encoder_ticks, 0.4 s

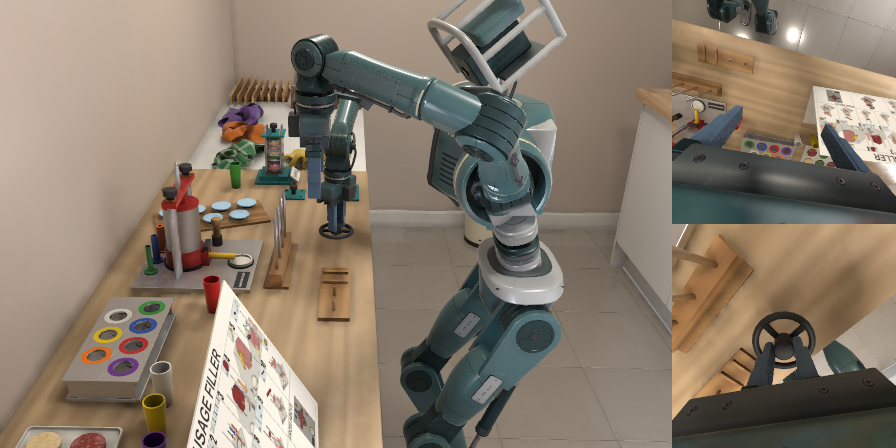R joints 101 36 -111 119 -89 73 114, 373 -114 83, 1 0 -100, -53 -85 0, 26. L joints -21 129 43 92 -52 102 -152, 400 338 389, 0 0 -100, 0 100 0, 110. Torso joints 409. Base. Camera 344 1428 826, 2 -90 -43, -100 -2 1
3197,2455,786,3401,1030,2879,3339,26,1809,3515,2541,3099,1452,3212,322,110,409,0,0,2048

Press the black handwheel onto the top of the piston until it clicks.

3273,2557,832,3323,1137,2976,3204,0,1809,3515,2542,3099,1452,3212,322,110,409,0,0,2048
